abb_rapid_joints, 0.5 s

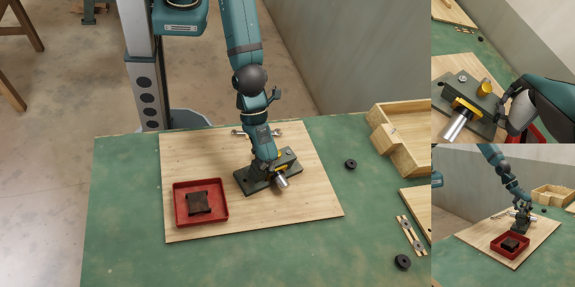R joints 71 44 92 7 0, 285 -609 105, 0 0 -100, 33 -95 0, 2, tips 18 34 106, 19 57 108, 7 45 62. Torso joints 694. Base. Camera 114 -972 725, 7 57 -82, 100 -3 7
MoveAbsJ [71.1,44.3,92.1,6.5,-0.1], vmax, fine, tool0;
g_MoveTo 1.9;
Set_thumb [17.9,34.0,106.4];
Set_index [19.0,56.8,108.5];
Set_middle [6.7,45.0,62.3];
Set_torso [694.3];
Set_base [0.0,0.0,0.0];

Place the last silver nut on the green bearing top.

MoveAbsJ [71.0,44.5,92.2,6.3,-0.1], vmax, fine, tool0;
g_MoveTo 9.6;
Set_thumb [17.8,30.0,106.5];
Set_index [17.8,64.3,107.4];
Set_middle [6.7,44.0,68.4];
